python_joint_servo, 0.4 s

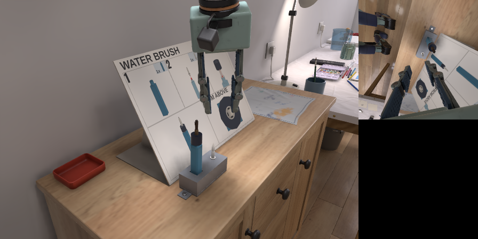R joints -33 13 -4 90 -12 80 86, 450 167 198, 6 -22 -97, 81 58 -8, 40. Torso joints 197. Base. Camera 185 617 417, 57 -69 -45, -78 -63 -2
arm.servo_j([-0.581, 0.226, -0.076, 1.569, -0.211, 1.402, 1.494])
arm.gripper.move(0.040)
torso.move(0.197)
base.move(0.000, 0.000, 0.000)

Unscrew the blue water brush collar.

arm.servo_j([-0.587, 0.280, -0.158, 1.430, 0.007, 1.438, 2.200])
